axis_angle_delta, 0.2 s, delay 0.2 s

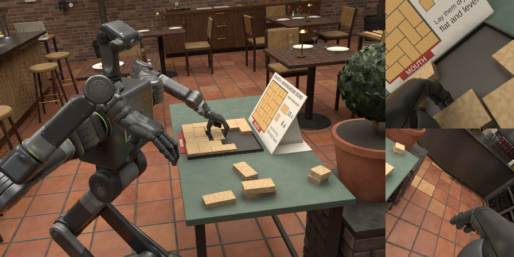R 330 -290 350, 0 0 -100, 94 35 0, 96, tips 15 -12 123, 21 106 124, 4 106 125, -13 107 122, -28 104 102. L 190 526 27, 0 0 -100, -86 -51 0, 55, tips 16 -11 124, 23 -81 125, 6 -81 125, -10 -43 56, -22 -41 51. Base. Camera 784 -969 783, -40 82 -41, 91 41 -7

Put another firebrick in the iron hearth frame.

right position: 0.0 0.0 0.0
left position: 0.0 0.1 1.1; rotation: -0.53 0.85 -0.04 11.6; gripper: 6.6; thumb: 0.0 0.5 0.0; index: 0.0 -0.6 0.0; middle: 0.0 -0.6 0.0; ring: 0.0 0.2 0.4; little: 0.1 0.2 0.3
base: 0.0 0.0 0.0
